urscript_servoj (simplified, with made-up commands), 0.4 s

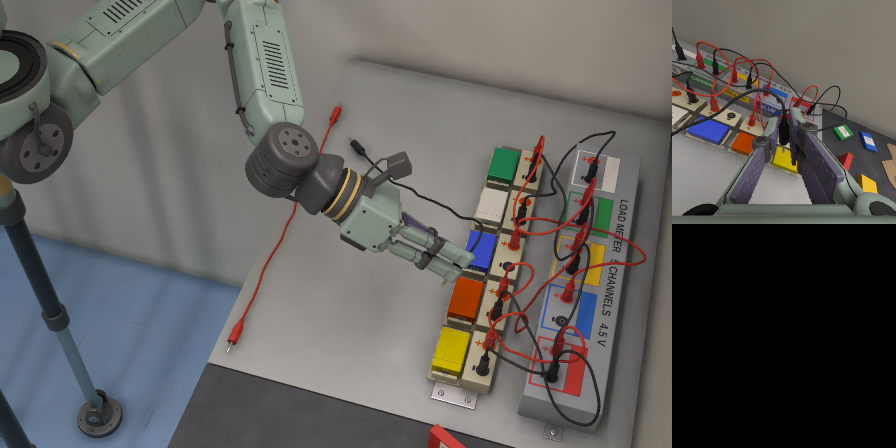R joints -51 102 89 132 -38 -64 74, 775 -156 153, 84 -24 -49, -8 -94 32, 12. Torso joints 619. Base. Camera 621 -873 1084, 1 64 -77, 100 -2 -1
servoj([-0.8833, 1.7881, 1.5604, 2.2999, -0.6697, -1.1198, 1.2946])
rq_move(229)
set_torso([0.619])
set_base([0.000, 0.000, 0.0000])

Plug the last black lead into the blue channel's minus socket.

servoj([-0.8065, 1.6447, 1.7870, 2.1842, -0.0146, -1.0390, 1.3224])
rq_move(234)
set_base([0.000, 0.000, -0.0001])
